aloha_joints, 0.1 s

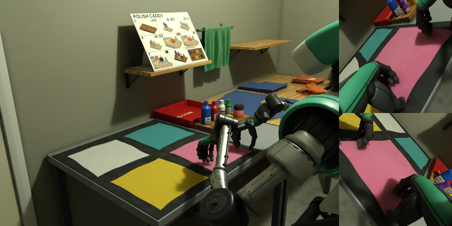R joints 49 48 -44 135 37 -86 44, 457 -102 828, 2 0 -100, 95 32 2, 39, tips 15 20 124, 21 74 125, 4 74 125, -12 75 121, -28 77 109. L joints 45 45 -38 132 41 -83 32, 467 101 830, 2 -1 -100, -90 44 -2, 39, tips 15 -20 124, 21 -74 125, 4 -74 125, -12 -75 122, -28 -77 109. Torso joints 161. Base. Camera -150 973 1365, 66 -69 -30, -73 -69 -3
[0.780, 0.789, -0.660, 2.302, 0.708, -1.455, 0.555, 0.41, 0.015, -0.020, 0.124, 0.021, -0.074, 0.125, 0.004, -0.074, 0.125, -0.012, -0.075, 0.122, -0.028, -0.077, 0.109, 0.856, 0.836, -0.776, 2.350, 0.644, -1.498, 0.770, 0.41, 0.015, 0.020, 0.124, 0.021, 0.074, 0.125, 0.004, 0.074, 0.125, -0.012, 0.075, 0.121, -0.028, 0.077, 0.109, 0.161, 0.000, 0.000, 0.000]

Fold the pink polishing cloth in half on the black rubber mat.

[0.775, 0.790, -0.662, 2.301, 0.703, -1.449, 0.555, 0.41, 0.015, -0.019, 0.125, 0.021, -0.074, 0.126, 0.004, -0.074, 0.125, -0.012, -0.075, 0.122, -0.028, -0.077, 0.109, 0.849, 0.840, -0.777, 2.349, 0.640, -1.490, 0.769, 0.41, 0.015, 0.020, 0.124, 0.021, 0.074, 0.125, 0.004, 0.074, 0.125, -0.013, 0.075, 0.121, -0.028, 0.077, 0.109, 0.161, 0.000, 0.000, 0.000]
